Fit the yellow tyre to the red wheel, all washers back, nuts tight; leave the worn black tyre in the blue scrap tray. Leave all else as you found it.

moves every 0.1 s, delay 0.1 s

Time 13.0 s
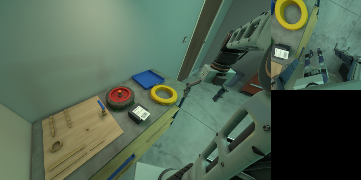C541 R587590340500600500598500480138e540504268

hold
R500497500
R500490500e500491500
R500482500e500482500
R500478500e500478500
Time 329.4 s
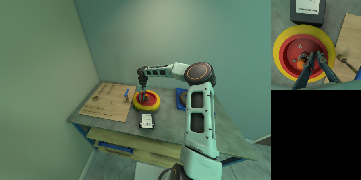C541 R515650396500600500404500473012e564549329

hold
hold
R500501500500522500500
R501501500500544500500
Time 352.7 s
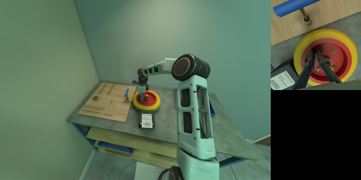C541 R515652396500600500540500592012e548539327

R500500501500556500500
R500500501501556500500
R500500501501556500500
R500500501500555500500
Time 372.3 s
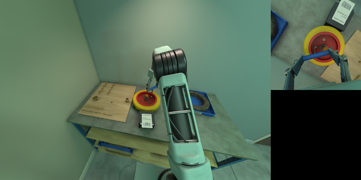C541 R539625405500600500416500446098e526533321

hold
R500499501501500500500
R500498501500494500500
R500494501500493500500
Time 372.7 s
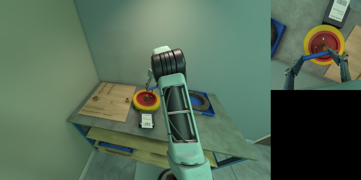C541 R539625405500600500413500451098e526533321

R501489501501494500500
R501482500501489500500
R500478499500479500500
R500477500500466500500
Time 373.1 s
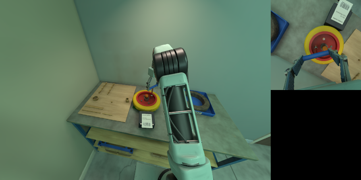C541 R539621405500600500420500440098e527532320

R500478500500456500500
R500479499500452500500
R500481497499452500500
R498484495499451500500
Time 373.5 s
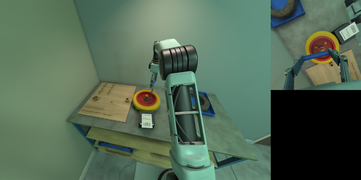C541 R539611405500600501468501405098e531529318

R497486493500451500500
R495490489500451500500
R494493486500452500500
R493497484500452499500
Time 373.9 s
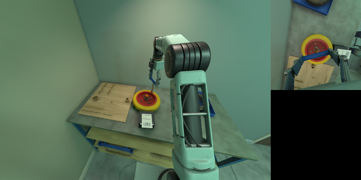C541 R537605402500600500540500408098e534526314

R492498482500451499500
R492499480499450500500
R492500480499451500500
R492502482499451500500
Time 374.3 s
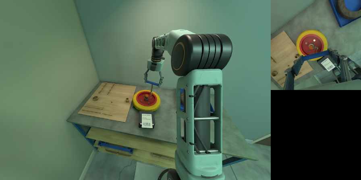C541 R534604394500600501591500459098e537520307

R493502484500454500500
R496502491500471500500
R499501496499488500500
hold
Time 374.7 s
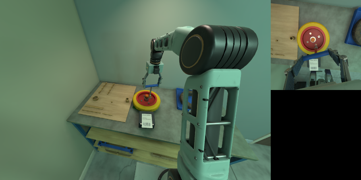C541 R531605388500600501598500519098e539516302

R500500501500500500500
hold
hold
hold
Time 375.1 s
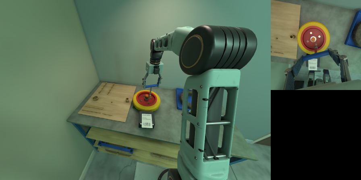C541 R531605388500600500598500521098e539516302

R500509500500499500500
R500518501
R500528502
R500532502
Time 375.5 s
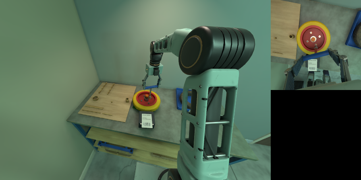C541 R531609388500600500598500522098e539517303

R500529501
R500521501
R500513500
R500509500
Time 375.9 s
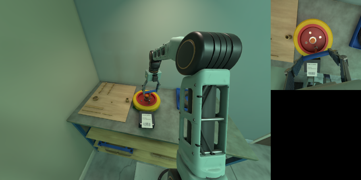C541 R531621389500600500598500522098e539520307

R500506500
R500504500
R500504500500501500500
R500505500500503500500
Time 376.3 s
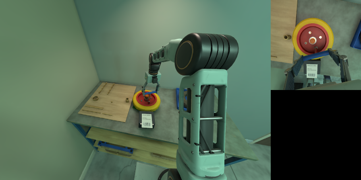C541 R531624389500600500598500522098e539520308

R499506500500504500500
R499507500500503500500
hold
R500507500500501500500
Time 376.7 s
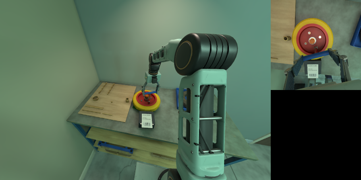C541 R531624389500600500598500518098e539520308

hold
hold
R499501500500498500500
R499498499500496500500
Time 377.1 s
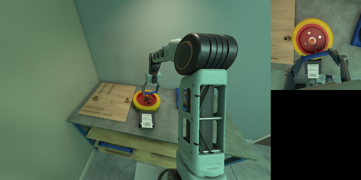C541 R531624389500600500599500517098e539520308

R499500499
R500503500
R500504501500501500500
R499503501500503500500
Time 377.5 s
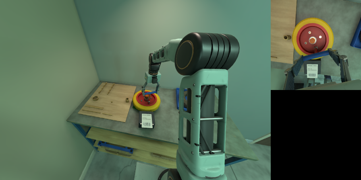C541 R531624389500600500598500520098e539520308

R499501500500504500500
R500501500501503501500
R500501500
hold
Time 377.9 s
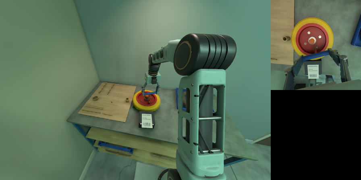C541 R531625389500600500599500516098e539520308

hold
hold
hold
R499500500500517500500
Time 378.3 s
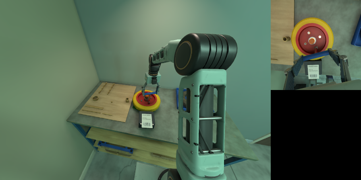C541 R531625389500600500599500516098e539520308

R499500501500534500500
R499500501500540501500
R499500500501541501500
R499500500501541501500
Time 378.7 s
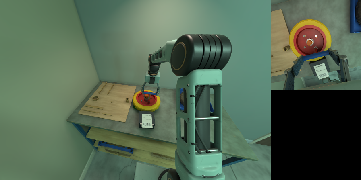C541 R531625389500600500597500476098e536521308

R498500501501542501500
R498500501501542501500
R498500501501544501500
R498500502501544501500
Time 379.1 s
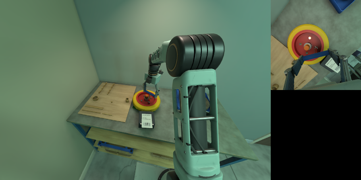C541 R531625389500600500568500426098e532521308

R498500502501545501500
R498500502501545501500
R498500502501542501500
R498500502501530501500
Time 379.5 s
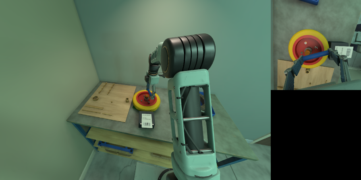C541 R531625389500600500515500401098e528521308

hold
hold
hold
R498500502501500500500
R498499502501494500500
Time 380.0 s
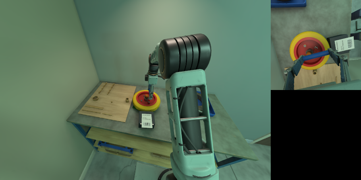C541 R531625389500600500495500400098e527521309

R498495502501493501500
R499488501501495501500
R500479501502490501500
R500474500501481501500
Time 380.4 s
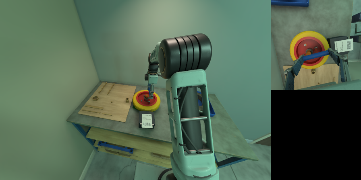C541 R530623389501600499501499400098e527521308

R501470500500469500500
R500469502500459500500
R498473507500454499500
R496479513500452499500
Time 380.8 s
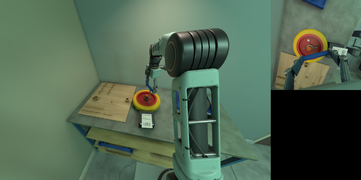C541 R530611390500600501544501410098e531518304

R493488520499452499500
R491494527499453500500
R490499531500453500500
R490500532501453500500
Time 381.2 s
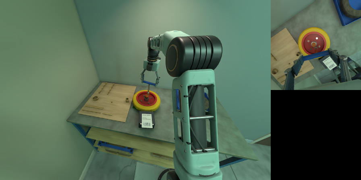C541 R528604398500600500592500460098e534523311

R490501530501455500500
R491501526501459500500
R494502516501474500500
R498501506501490500500
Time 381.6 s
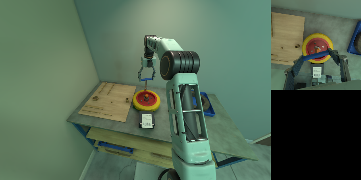C541 R524605410500600500597500526098e535535323

R500499500501498500500
hold
R500500500
hold
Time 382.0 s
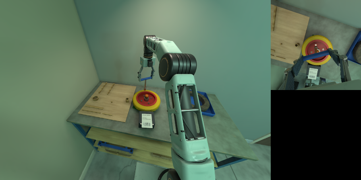C541 R523605412499600501594500535098e535536324

hold
R500508500500499499500
R499518500
R498528501499499500500
R499532501
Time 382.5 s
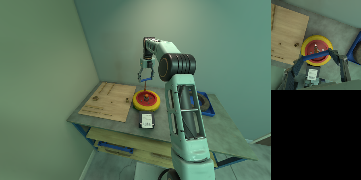C541 R523609412500600501594499535098e534536325

R500529501500499500500
R500521500501499500500
R500514499
R500509500
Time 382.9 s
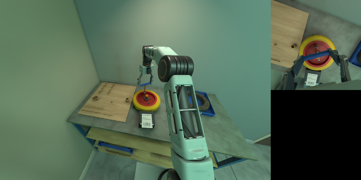C541 R523621412500600500593500537098e534538326

R500506500
R500505500
R500504500500501500500
R500505500500503500500
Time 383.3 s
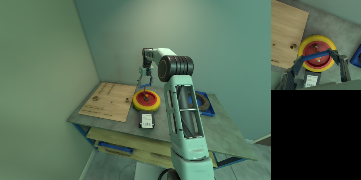C541 R523624413500600501593500537098e535539327

R500506500500504500500
R499506500500503500500
hold
hold
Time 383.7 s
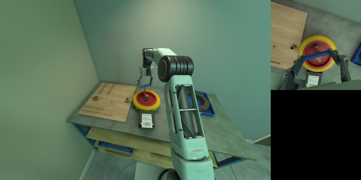C541 R523624413500600501595500533098e534539327

hold
R500501500500499500500
R499497499499497500500
R499499499
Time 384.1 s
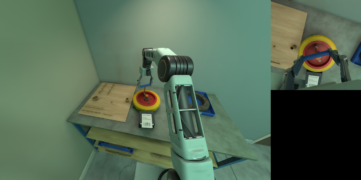C541 R523623412500600501594500533098e534538326

R500503500
R500505500500501500500
R500504500501502500500
R500502500501503500500
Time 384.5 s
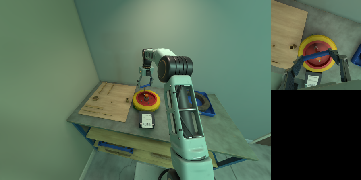C541 R523625412500600500594500534098e534539326

R500500500500503500500
R500500501500502500500
R500500500
R500500500
